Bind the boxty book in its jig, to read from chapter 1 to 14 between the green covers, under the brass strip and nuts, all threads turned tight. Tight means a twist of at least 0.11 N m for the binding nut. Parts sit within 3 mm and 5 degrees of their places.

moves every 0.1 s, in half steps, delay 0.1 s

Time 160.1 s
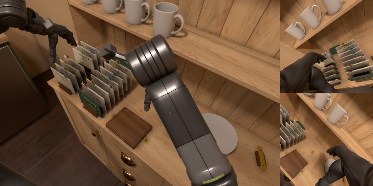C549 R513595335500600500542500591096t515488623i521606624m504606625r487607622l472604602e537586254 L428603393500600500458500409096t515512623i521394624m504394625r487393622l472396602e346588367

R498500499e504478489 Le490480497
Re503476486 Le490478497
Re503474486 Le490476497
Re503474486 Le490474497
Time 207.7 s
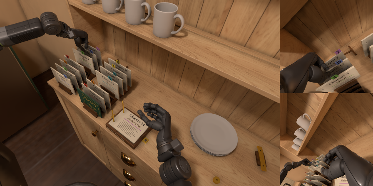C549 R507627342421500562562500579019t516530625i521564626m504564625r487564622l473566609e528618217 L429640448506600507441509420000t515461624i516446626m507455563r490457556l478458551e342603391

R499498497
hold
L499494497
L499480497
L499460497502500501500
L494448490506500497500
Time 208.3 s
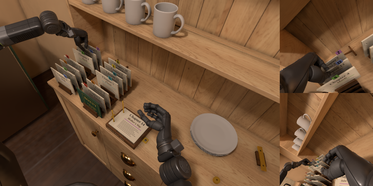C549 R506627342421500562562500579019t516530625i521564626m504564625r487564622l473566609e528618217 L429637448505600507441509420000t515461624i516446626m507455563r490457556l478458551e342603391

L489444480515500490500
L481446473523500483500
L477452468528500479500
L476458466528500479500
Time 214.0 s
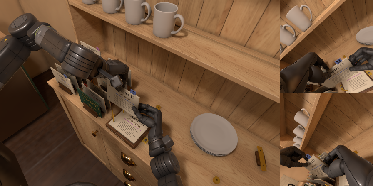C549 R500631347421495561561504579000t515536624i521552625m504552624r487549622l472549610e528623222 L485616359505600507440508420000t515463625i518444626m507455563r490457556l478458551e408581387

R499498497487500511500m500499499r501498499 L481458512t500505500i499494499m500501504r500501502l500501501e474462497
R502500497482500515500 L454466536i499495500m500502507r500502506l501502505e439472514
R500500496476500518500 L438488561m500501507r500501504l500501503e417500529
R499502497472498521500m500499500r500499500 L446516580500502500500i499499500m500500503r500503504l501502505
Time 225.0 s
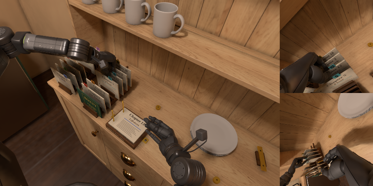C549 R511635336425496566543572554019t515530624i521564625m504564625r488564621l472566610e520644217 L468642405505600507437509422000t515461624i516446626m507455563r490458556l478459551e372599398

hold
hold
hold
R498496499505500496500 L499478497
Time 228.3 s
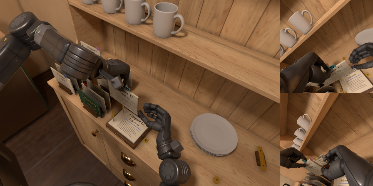C549 R506627342422501562562500578019t515530624i521564625m504564625r488564621l472566610e509661224 L487613357507599509440511421000t515461624i516446626m507455563r490458556l478459551e410579385

R473498515503502499500
R466496520503504499500
R467496518503504499500t500503500i500497500m500497500r500498500l500496500
R478498511t500505500i500495500m500495500r500495500l500494500 L497500501
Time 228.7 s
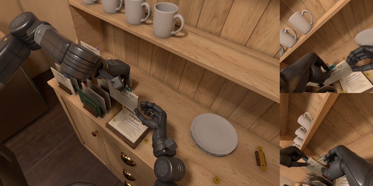C549 R502627345423500564564499577019t515530624i521564625m504564626r488564621l472566610e508661226 L487613357506599509440511421000t515461624i516446626m507455563r490458556l478459551e410579385

Rt500505500i500495500m500494500l500494500
R498502499t500505500i500495500m500494500r500495500l501494500 L498502499
R498502499t500505500i500495500m500494500r500495500l501494500 L497502498
Rt500505500i500494500m500494500r500495500l500494500 L497502498
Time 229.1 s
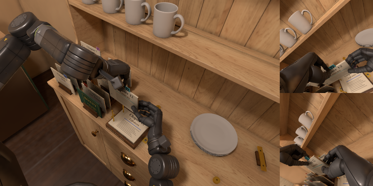C549 R500628346423500564564498577006t515536625i521558626m504557626r488558622l472558610e508662226 L487614357507599509440511421000t515461624i516446626m507455563r490458556l478459551e410580386

R497500501t500505500i500494500m500494500r500495500
R497502501t500503499i500498499m500498499r500493500l500496499 L498502499
R497502498t501509497i499497498m500498498 L498502499t502490497i502511496
R497502498t502515494i499495497m501498497r500497499 L498502499t501497499i501504499
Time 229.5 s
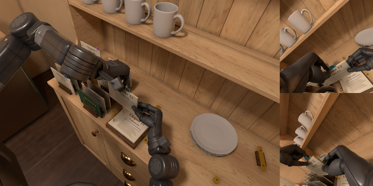C549 R500628346423500564564498577002t515536625i521554626m504553626r487552622l472553609e507662226 L486615357507599509440511421000t515461624i516446626m507455563r490458556l478459551e410580386

R498500499t502516494i499494497m501497498r500498499l500499500 L497502498t500501500i500499500
R497502501t501516494i499492497m500496498l500498500 L497502498t500502500
R498502499t501514495i499491497 L497498501t500502500i500499499
R498502499495500504500i500490497r501498499 L497480501t500503500i500498499
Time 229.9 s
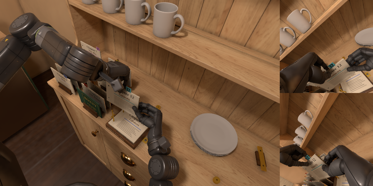C549 R500629346423500564564498577000t516539624i520555625m504553625r487551622l472551609e507663226 L486616357507599509440511421000t515463624i516444626m507455563r490458556l478459551e410580386

R501500498488500509500 L491462504t500505500i499494500m500500502r500501501l500501501
R501500498482500515500 L466462524i499494500r500503503l501502503
R500500496477500519500 L437476550t500503500i499496500m500501507r500502506l501502505e429498529
R499502497473500524500 L418498564i500499500m500501504e405514538
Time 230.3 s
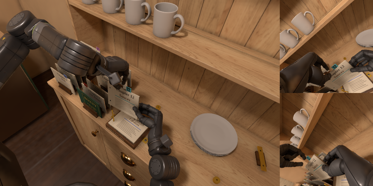C549 R501630346423499564564510576000t516539624i522555626m503553625r488551621l472550609e510659225 L482610360506599509440511421005t515467624i516439625m507455565r490460558l478460553e402579388

R499504497468500528500 L411516567m500503505e396528538
R503510495461498536500 L413532564m499501504r500500502l500500502e394538532
R507510492457498540500 L417536561499498502500r500500502e395538523
R507514492453498542500 L418538559l500500502e391536514
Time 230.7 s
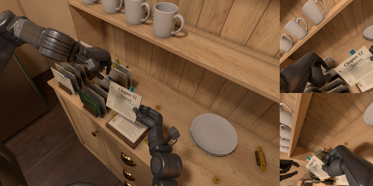C549 R501632345423498564557543570000t516539624i522555626m503553625r488551621l472550609e514654225 L465614374507599509440511421005t515468624i516438626m506458571r490460562l478461557e380585395

R507516492452500544500 L419538558m500499502r500500502
R507518492451500546500t500514495m501497500 L416536558r500500502l501500502
R507520492451498546500 L415536560m500499502r500500502
R505522491452498544500 L416536558
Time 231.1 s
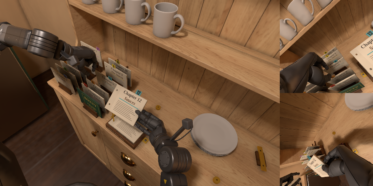C549 R503636344424495565537579549000t516539624i522555626m504553625r488551621l472550609e519648228 L448622387506599508440510420005t515468624i516438626m506457573r490460565l479461559e356594395

R505522491456498542500 L419536558497498501500
R504520493461498536500 L418536559
R506516494468498528500 L421536559
R503510495477498521500 L418538559
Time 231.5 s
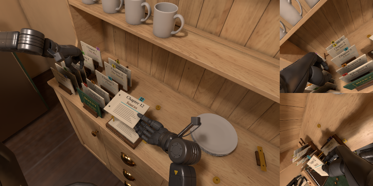C549 R504641342425494566511597522000t516538624i522554626m504553626r488551621l472550609e521645233 L431630400506600507441509420005t515468624i516438626m506456574r490460566l479461559e334601387

R502504497486500513500 L419536558
R499502497494500506500 L426532554
R501500498 L438526545
L450522536
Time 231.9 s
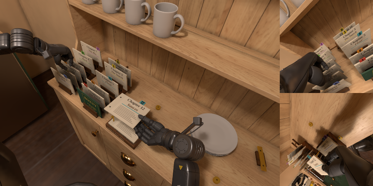C549 R504642342425494566503599513000t516538624i522554626m504553626r488551621l472550609e521644234 L415638412506600507441509420005t515468624i516438626m506456574r490460566l479461559e319604376

R502500497500500500500 L462518527500498500500
L479508516
R501498498 L494500503
hold
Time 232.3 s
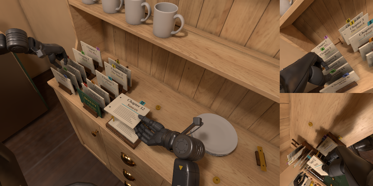C549 R504642342425494566503599512000t516538624i522554626m504553626r488551621l472550609e521644234 L408641417506600507441509419005t515468624i516438626m506456574r490460566l479461559e315604372

hold
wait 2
R502498497 L504498498
R505500496
L504498498
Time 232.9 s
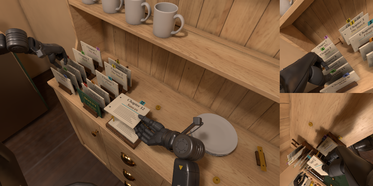C549 R505642342425494566503599512000t516538624i522554626m504553626r488551621l472550609e521644234 L409641417506600507442509419005t515468624i516438626m506456574r490460566l479461559e316604373

hold
hold
hold
R501500498501502498500 L502512497
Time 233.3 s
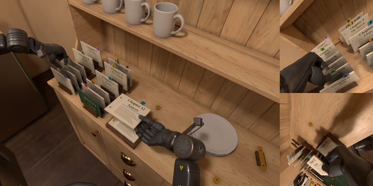C549 R505642342425494566503599512000t516538624i522554626m504553626r488551621l472550609e521644234 L409641417506600507442509419005t515468624i516438626m506456574r490460566l479461559e316604373

R502502497500502496500 L502526497
R504504498499504493500 L502536497501502503500
R504504498 L501532498
R501508498499502497500 L501520498
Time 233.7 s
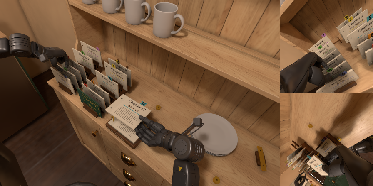C549 R505643342426497568507599512000t516538624i522554626m504553626r488551621l472550609e521644233 L409648417505600507441508420005t515468624i516438626m506456574r490460566l479461559e316604373

R501514498 L501506498t500498500i500503500
R501518498 Lt500495500i500505500
R501518498 Li500505500
R500518500 Lt500496500i501506500
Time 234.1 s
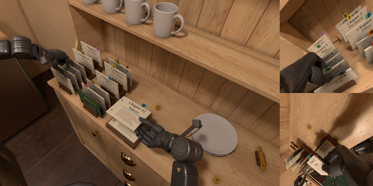C549 R505647342427498568507599512000t516538624i522554626m504553626r488551621l472550609e521645232 L409648417505600508441509420000t515464624i516442626m506456574r490460566l479461559e316604373

R500516500 Lt500496500i501506500
Lt500496500i501506500
Lt500498499i500504498
Lt500493497i501509496m500500498r500500499l500500499
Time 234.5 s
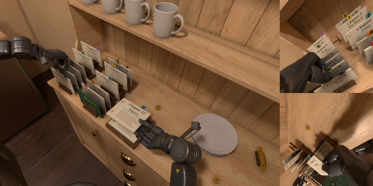C549 R505649342427497568507599512000t516538624i522554626m504553626r488551621l472550609e520646232 L409648417505600508441509420000t515463625i516447626m506456574r490460566l479461559e316604373

Lt501487495i502512495m500500497r500500497l501500497
R500502500 L501496498t502483494i502511495m500500497
R500512500499500497500 L501480498i502509496m500500497r500500497
R498524499495500493500 L500460500t501486496i501506497m500500497r500500497l501500497
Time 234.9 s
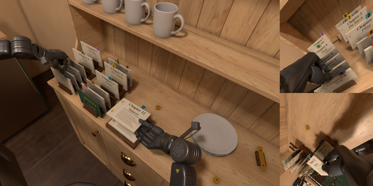C549 R505650342427498568508599511000t516538624i522554626m504553626r488551621l472550609e520646232 L409647416505600507441509420000t515464625i517450625m506456571r490460563l479461557e316604373

R498532499494502490500 L500436500t501491497i501502498m500500497
R498536499493502489500 L501418498m500500497r500500497
R500536500492500491500 L501402498t501488496i500503498m500500497r500499497l500499498
R499530502493500492500t499511496i499493497m500498498r500499500 L503392499t502486495i501505497m500500497
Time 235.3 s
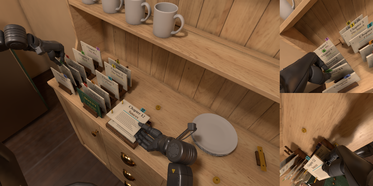C549 R505658342427507568515599506000t516538624i522554626m504553626r488551622l472550609e520646232 L409632417505600507441509420000t515464625i517449625m506456567r490460559l479461554e317604374

R501516498t500504499i500498499m500499499r500499500 L508392493t502485495i501506497m500500497r500499498l500499498
R502506497t500499500i500501500m500501500r500501500l500501500 L519400483t503484494i502507496m500500497r500499498
R505500496t500499500i500501500r500502500l500502500 L546434464t503483494i501509495m500499498l500499499
R506498494t500499499i500502500m500502500r500503500l500503500 L573470445l500499499e563478543
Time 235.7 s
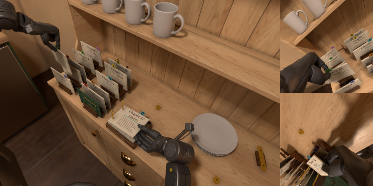C549 R505660342427510568517598505003t516536625i522556626m504554626r488552622l472550609e520647232 L413613414505600507441509420000t515461623i517447626m506456564r490459557l479460552e326602382

R511502488t500498500i500502500m500503500r500503500l500503500e498502495 L588492435500500500500t503487496i502513494r499499499e568472543
R520504481t500498500i500502500 L589496433l500499499e578470542
R525502475502500497500t500493500i500507500m500509500r500508500l500511500 L587498432e583474540
R526486474508500493500t500494500i500507499r500508500 L590498431e594470537
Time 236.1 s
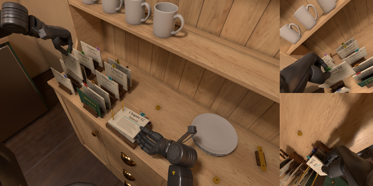C549 R509661339428510568518598505010t515534625i522559626m504558626r488556622l472555609e519647230 L431612400505600507441509420000t515461624i518446625m506455563r490458556l478458551e342596390

R517478482517498487500i499505500r500509500 L588498430e600468531
R504470493528496479500l500506500 L588496430
R496460502536496472500 L587496432501500498500
R493454505544494467500 L587498432
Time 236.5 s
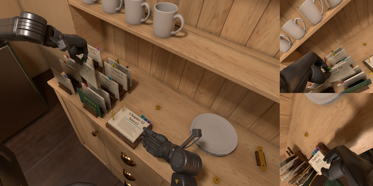C549 R510655338427508568531592523020t516529624i521564626m504564626r488564622l472566609e519647224 L449612386505600507441509420000t516461624i518446625m506455563r490458556l478458551e364589396

R492450507547494465500 L587498432
R492450507548494463500 L587498432e613470491
R492448507549494461500 L584500433e606472484
R492446507552494461500 L584498433e608478476
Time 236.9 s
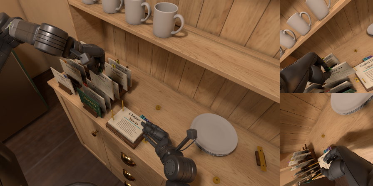C549 R509645339426504567551568553020t516529624i521564626m504564626r488565622l472566609e516650220 L468612372505600507441509420000t516461624i518446625m506455563r490458556l478458551e388584394

R492448507551494462500 L583500434e603478469
R492448507550494464500 L579500437499500497500e586464461
R492450507547496465500 L564500449e565464463
R490456506544496467500 L540500465
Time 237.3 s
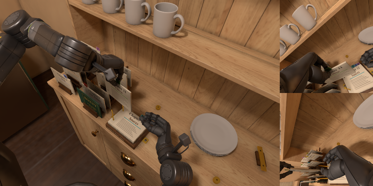C549 R508636341424501565561535571020t516529624i521564626m504564626r488565622l472566609e513654219 L483613361505600507441509420000t516461624i518446625m506455563r490458556l478458551e403579389

R490464506535496474500 L519498483
R492472507525498480500
R494478506520498486500
R496482502515498490500
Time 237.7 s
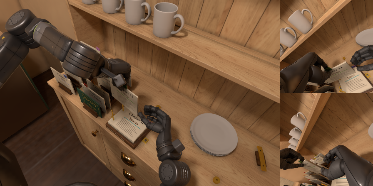C549 R507628342422500563563504578020t516529624i521564626m504564626r488565622l472566609e509660223 L487613358506600507441509420000t516461624i518446625m506455563r490458556l478458551e409577385

R497490501508498493500
hold
hold
Lt504488496m500500499r500499500
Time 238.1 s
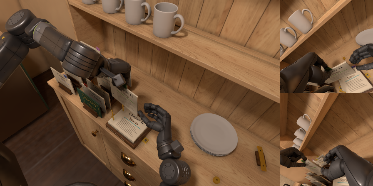C549 R507627342422500562562500578020t516529624i521564626m504564626r488565622l472566609e508661224 L487613358506600507441509420000t516461624i518446625m506455563r490458556l478458551e409577385

hold
R496498500 L496498500
R493498501 L492498502
hold
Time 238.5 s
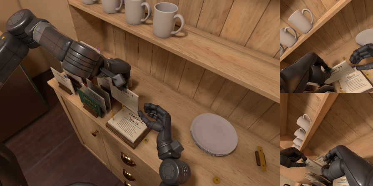C549 R506627342422500562562500578020t516529624i521564626m504564626r488565622l472566609e508661224 L487613358506600507441509420000t516461624i518446625m506455562r490457556l478458551e409577385

hold
hold
R496498500
R484494507499504497500 L498498499
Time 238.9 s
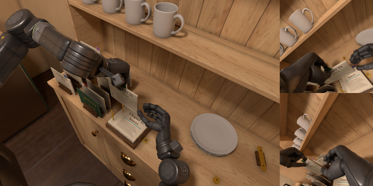C549 R506627342422500562562500578020t516529624i521564626m504564626r488565622l472566609e508661224 L486613358506600507441509420000t516461624i518446625m506455562r490457556l478458551e408577385

R473492515498506496500
R467492518498508496500
R470492517498508496500t499504500i500495500m500496500r500497500l500498500
R478494511t499506500i500493500m500494500r500495500l500495500
